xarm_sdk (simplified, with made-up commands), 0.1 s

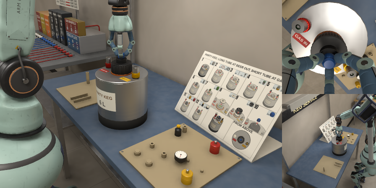R 355 50 281, 0 0 -100, 41 -91 0, 19, tips 0 -18 145, 15 10 145, -15 9 146. Base. Camera -136 -755 556, 53 73 -43, 81 -59 1
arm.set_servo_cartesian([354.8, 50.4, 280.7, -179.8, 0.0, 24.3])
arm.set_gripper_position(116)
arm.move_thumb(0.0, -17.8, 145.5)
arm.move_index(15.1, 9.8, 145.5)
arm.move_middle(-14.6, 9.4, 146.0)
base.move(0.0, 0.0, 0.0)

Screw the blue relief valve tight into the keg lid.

arm.set_servo_cartesian([355.5, 51.2, 280.8, -179.8, 0.0, -4.5])
arm.set_gripper_position(30)
arm.move_thumb(0.0, -10.1, 142.2)
arm.move_index(4.4, 3.1, 140.0)
arm.move_middle(-3.0, 1.3, 139.6)
